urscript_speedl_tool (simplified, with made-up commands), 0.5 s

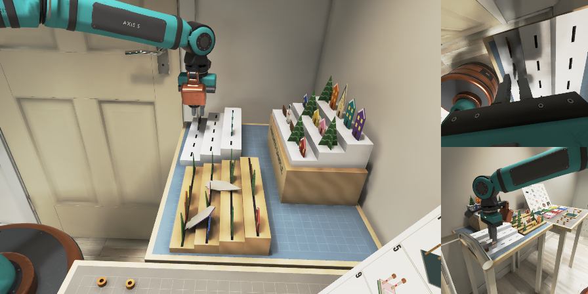R -63 395 851, 0 100 0, 100 0 -6, 16. Camera 475, 1 53 85, 100 -2 0

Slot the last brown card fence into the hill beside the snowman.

speedl(in_tool([-0.187, 0.108, -0.063, 0.00, 0.00, -0.03]), a=5)
rq_move(218)
